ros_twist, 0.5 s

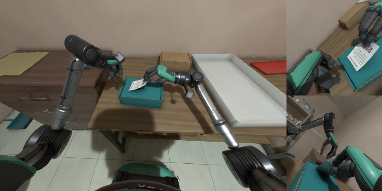R 510 34 953, 9 81 -58, 6 57 82, 0, tips 15 41 124, 18 52 125, 4 52 124, -12 47 120, -27 50 109. L 507 177 961, 3 -1 -100, -99 15 -3, 27, tips 14 -26 124, 21 -68 126, 4 -68 126, -12 -69 122, -27 -71 109. Base. Head 6 41. Camera 146 9 1270, 64 7 -76, 10 -100 -1

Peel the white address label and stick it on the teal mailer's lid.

right_twist: {linear: {x: -0.001, y: -0.026, z: -0.037}, angular: {x: 0.00, y: 0.00, z: 0.00}}
right_gripper: {position: 0.000}
right_thumb: {thumb_x: -0.003, thumb_y: 0.001, thumb_z: -0.002}
right_index: {index_x: 0.000, index_y: 0.000, index_z: 0.000}
right_middle: {middle_x: 0.000, middle_y: 0.000, middle_z: 0.000}
right_ring: {ring_x: 0.000, ring_y: 0.000, ring_z: 0.000}
right_little: {little_x: 0.000, little_y: 0.000, little_z: 0.000}
left_twist: {linear: {x: 0.022, y: -0.140, z: -0.062}, angular: {x: 0.02, y: 0.07, z: 0.00}}
left_gripper: {position: 0.027}
left_thumb: {thumb_x: 0.000, thumb_y: 0.000, thumb_z: 0.000}
left_index: {index_x: 0.000, index_y: 0.000, index_z: 0.000}
left_middle: {middle_x: 0.000, middle_y: 0.000, middle_z: 0.000}
left_ring: {ring_x: 0.000, ring_y: 0.000, ring_z: 0.000}
left_little: {little_x: 0.000, little_y: 0.000, little_z: 0.000}
cmd_vel: {linear: {x: 0.000, y: 0.000}, angular: {z: 0.000}}
head: {pan: 0.00, tilt: 0.00}
